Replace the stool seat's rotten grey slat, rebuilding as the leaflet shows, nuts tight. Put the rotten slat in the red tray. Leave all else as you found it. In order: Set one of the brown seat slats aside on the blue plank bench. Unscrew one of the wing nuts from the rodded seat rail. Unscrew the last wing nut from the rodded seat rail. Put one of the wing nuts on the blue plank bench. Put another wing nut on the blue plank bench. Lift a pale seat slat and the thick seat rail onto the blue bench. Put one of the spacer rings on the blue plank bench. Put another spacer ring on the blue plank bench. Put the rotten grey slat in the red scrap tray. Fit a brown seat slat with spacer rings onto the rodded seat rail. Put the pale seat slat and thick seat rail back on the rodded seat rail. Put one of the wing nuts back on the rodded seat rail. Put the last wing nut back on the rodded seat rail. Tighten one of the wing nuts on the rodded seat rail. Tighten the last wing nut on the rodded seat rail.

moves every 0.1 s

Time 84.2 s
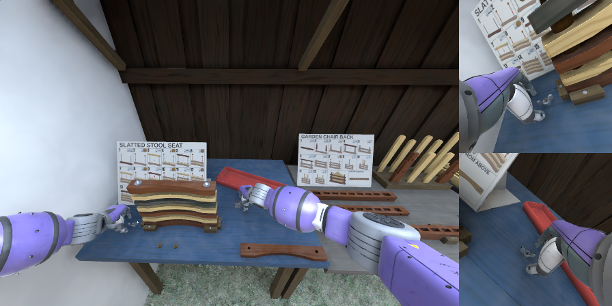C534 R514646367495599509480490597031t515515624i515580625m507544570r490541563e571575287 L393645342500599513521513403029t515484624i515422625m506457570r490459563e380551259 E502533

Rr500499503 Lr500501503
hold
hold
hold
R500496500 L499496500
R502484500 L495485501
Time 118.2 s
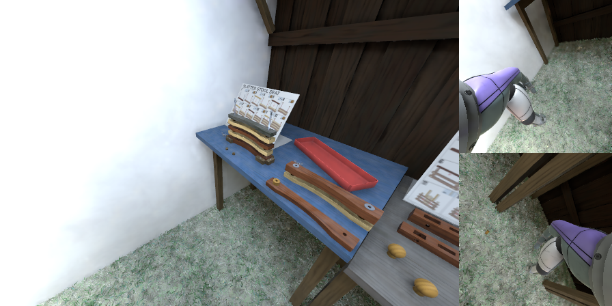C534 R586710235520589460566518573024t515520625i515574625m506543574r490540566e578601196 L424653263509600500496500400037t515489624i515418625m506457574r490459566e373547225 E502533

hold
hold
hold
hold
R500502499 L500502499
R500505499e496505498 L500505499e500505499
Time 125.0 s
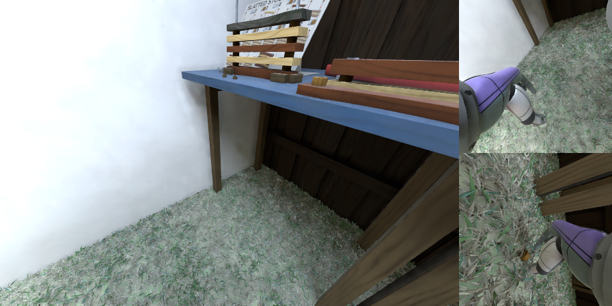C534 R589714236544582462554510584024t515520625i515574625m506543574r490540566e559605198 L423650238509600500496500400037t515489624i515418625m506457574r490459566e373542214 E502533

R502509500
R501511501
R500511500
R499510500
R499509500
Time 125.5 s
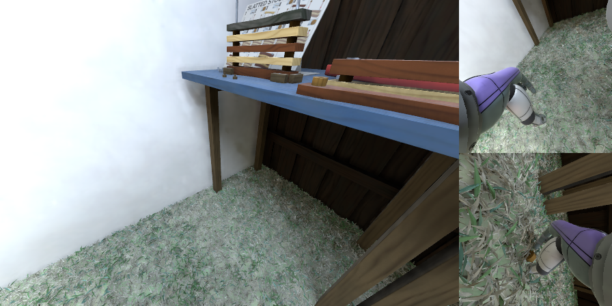C534 R589719236544582462554510584024t515520625i515574625m506543574r490540566e557607206 L423650238509600500496500400037t515489624i515418625m506457574r490459566e373542214 E502533

R500506500499501500500
R500504500
hold
hold
hold
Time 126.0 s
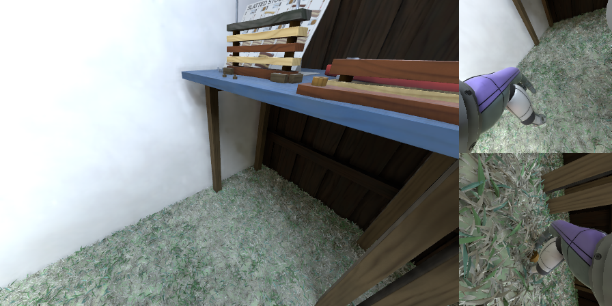C534 R589721236544581461555510583024t515520625i515574625m506543574r490540566e556607211 L423650238509600500496500400037t515489624i515418625m506457574r490459566e373542214 E502533

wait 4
Rt500507500i499494500
Ri500489500
Rt500507500i500489500
Rt500505500i500494500
Rt500505500i500497500
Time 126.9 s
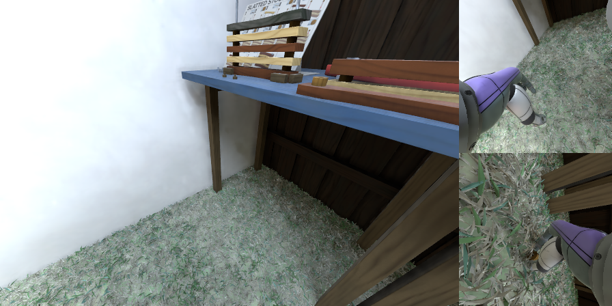C534 R589721236544581461555510583012t515527625i515564626m506543574r490540566e556607211 L423650238509600500496500400037t515489624i515418625m506457574r490459566e373542214 E502533

Rt501504499i501495499
Rt501508498i502489497m500500498r500500498
Rt501512496i502485495m500500497r500500497
Rt501511497i502487496m500500497
Rt501514496i502486496m500500497r500500497
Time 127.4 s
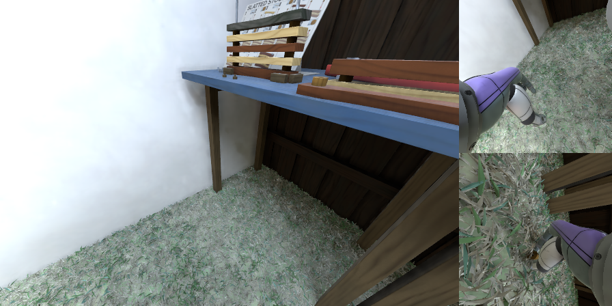C534 R589721236544581461555510583010t515528624i515562625m507544571r490540563e556607211 L423650238509600500496500400037t515489624i515418625m506457574r490459566e373542214 E502533

Rt501515496i502485496m500500497r500500497
Ri502485495m500500497
Rm500500497r500500497
R499495500t501513497i502487496m500500497
R499485499t501512497i502489496m500500497r500501497
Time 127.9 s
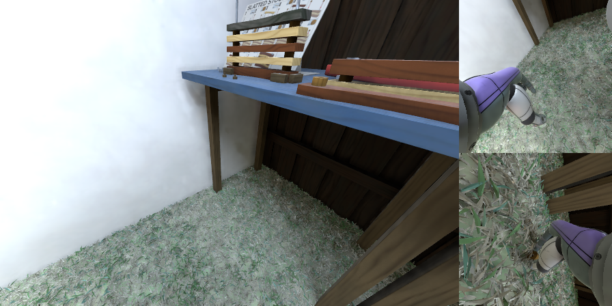C534 R589720237544581461555510583010t515528624i515562626m507544567r490540559e556607209 L423650238509600499496500400037t515489624i515418625m506457574r490459566e373542214 E502533

R499477492i502489497m500500497
R498476483t502511497r500501498
R495479471t501512497m500501498r500501499
R493483460r500501499
R492488457
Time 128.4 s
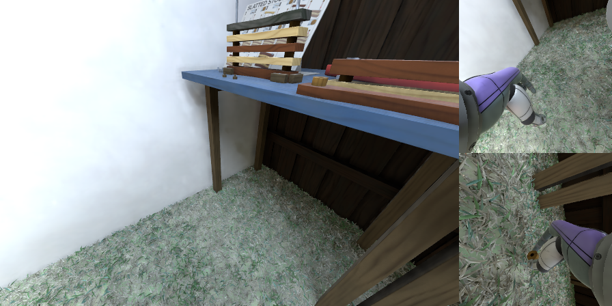C534 R586709225543581461555511583010t515528624i516563626m507545563r490542556e560602186 L423650238509600500496500400037t515489624i515418625m506457574r490459566e373542214 E502533

R493490461t501510498i501489497r500501499
R495493474
R498497488t501509498i501490497
hold
Rt501508498i501492497r500500501
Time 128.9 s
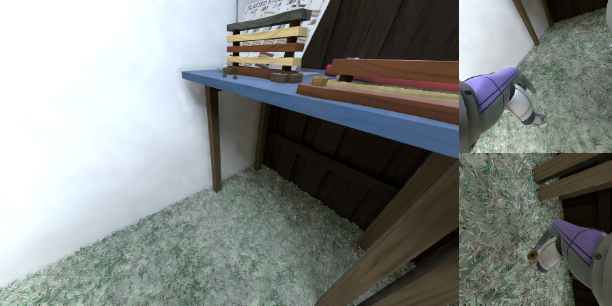C534 R584706214544581461555510583011t515528625i515562626m507545563r490543555e560598177 L423650238509600500496500400037t515489624i515418625m506457574r490459566e373542214 E502533

Rm500500501
R500499499i501492498 L500499500
R500497499t502512497i502489497e499496498 L500496500e500496499
R500492500t502515496i502485495e497493497 L500492499e500492498
R500487500m500500499e496488495 L500487499e500488499
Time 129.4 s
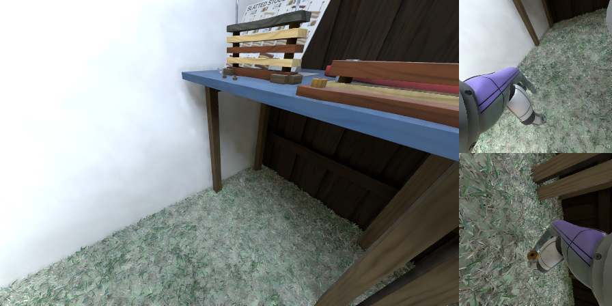C534 R584706214543581461555510583010t515528624i515563626m507545564r490543556e560597177 L423649238509600499496500400037t515489624i515418625m506457574r490459566e373542214 E502533

R500482500e496485493 L500482500e499483500
R500478501501500500500e496482491 L500477501e499479502
R500475501t502515496r500500499e496480490 L500475500e499477503
R500476501i503485495e497480492 L500476501501500500500e499477501
R500478501e497481495 L500478500e500479498
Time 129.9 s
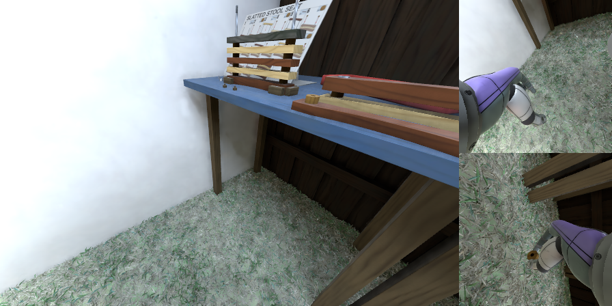C534 R584703217543582462555510583010t515528624i515562625m507545563r490543556e558597175 L423646240509600500496500400037t515489624i515418625m506457574r490459566e372539217 E502533

R500479500e496481496 L500479500e500479496
R500480500e496481498 L500480501e500480493
R500480501e497481498 L500480500e500480492
R500481501e497481498 L500480500e500480492
R500480500e497481498 L500480500e500480492
